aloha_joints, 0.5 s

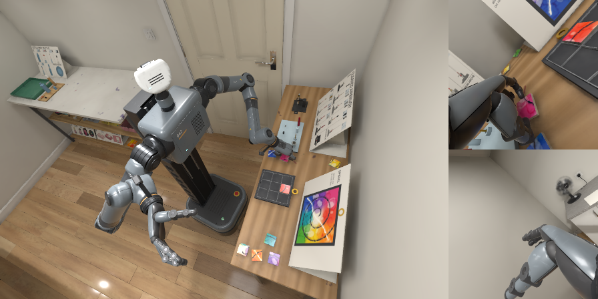R joints -15 64 62 137 -132 70 -54, 461 -399 564, 96 28 -3, 28 -96 -7, 96, tips 17 -13 122, 29 106 123, 6 107 125, -18 107 121. L joints 18 64 -60 118 4 -69 78, 494 253 15, 1 19 -98, -99 -13 -4, 25, tips 17 -18 108, 27 -75 109, 6 -44 72, -13 -40 64. Torso joints 730. Base. Camera 709 -417 1120, -42 42 -81, 85 49 -19
[0.316, 1.111, -1.048, 2.065, 0.063, -1.196, 1.368, 0.26, 0.017, -0.018, 0.108, 0.027, -0.075, 0.109, 0.006, -0.044, 0.072, -0.013, -0.040, 0.064, -0.260, 1.108, 1.083, 2.390, -2.297, 1.221, -0.942, 1.00, 0.017, -0.013, 0.122, 0.029, 0.106, 0.123, 0.006, 0.107, 0.125, -0.018, 0.107, 0.121, 0.730, 0.000, 0.000, 0.000]

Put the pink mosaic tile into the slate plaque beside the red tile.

[0.321, 1.130, -1.030, 2.101, 0.089, -1.219, 1.356, 0.11, 0.018, -0.025, 0.106, 0.027, -0.067, 0.107, 0.006, -0.044, 0.065, -0.013, -0.041, 0.058, -0.261, 1.108, 1.084, 2.390, -2.296, 1.221, -0.943, 1.00, 0.017, -0.013, 0.122, 0.029, 0.106, 0.124, 0.006, 0.107, 0.125, -0.018, 0.107, 0.121, 0.730, 0.000, 0.000, 0.000]
